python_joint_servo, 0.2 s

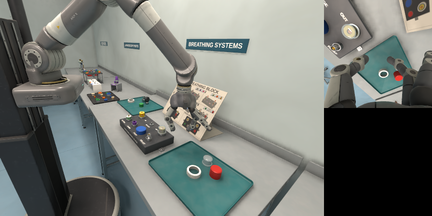R joints 19 44 -4 92 -8 50 -23, 622 -219 130, 2 0 -100, 97 -26 2, 51, tips 0 -38 176, 30 123 159, 0 36 178, -30 124 157. Torso joints 849. Base. Camera 355 -786 487, 26 88 -39, 96 -27 4
arm.servo_j([0.327, 0.773, -0.068, 1.610, -0.139, 0.864, -0.405])
arm.gripper.move(0.051)
arm.move_thumb(0.000, -0.038, 0.176)
arm.move_index(0.030, 0.123, 0.159)
arm.move_middle(0.000, 0.036, 0.178)
arm.move_ring(-0.030, 0.124, 0.157)
torso.move(0.849)
base.move(0.000, 0.000, 0.000)

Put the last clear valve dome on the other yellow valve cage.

arm.servo_j([0.376, 0.875, -0.069, 1.430, -0.162, 0.942, -0.469])
arm.gripper.move(0.052)
arm.move_thumb(0.000, -0.039, 0.176)
arm.move_index(0.030, 0.123, 0.158)
arm.move_ring(-0.030, 0.125, 0.157)
